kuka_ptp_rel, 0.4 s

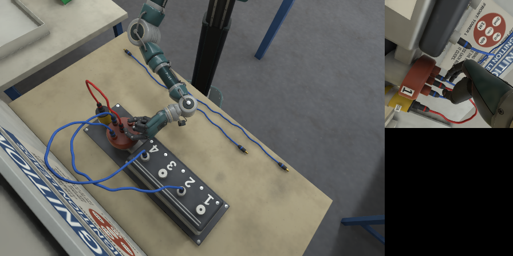R joints 43 18 -68 72 -35 -98 18, 620 -213 166, 4 -99 -16, 100 4 2, 25, tips 14 28 124, 23 69 125, 6 68 124, -10 41 60, -22 41 54. Torso joints 819. Base. Camera 932 0 930, -43 1 -90, -22 97 12

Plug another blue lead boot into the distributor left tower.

PTP_REL {A1 -0.93, A2 8.12, A3 1.53, A4 23.99, A5 7.63, A6 5.45, A7 -6.29}
GRIP(26.1)
SET_thumb({thumb_x 0.2, thumb_y -1.7, thumb_z 1.0})
SET_index({index_x -0.1, index_y -2.5, index_z 0.1})
SET_middle({middle_x 0.2, middle_y -1.3, middle_z 0.9})
SET_ring({ring_x 1.1, ring_y -0.8, ring_z 1.8})
SET_little({little_x 0.7, little_y -1.7, little_z 5.9})
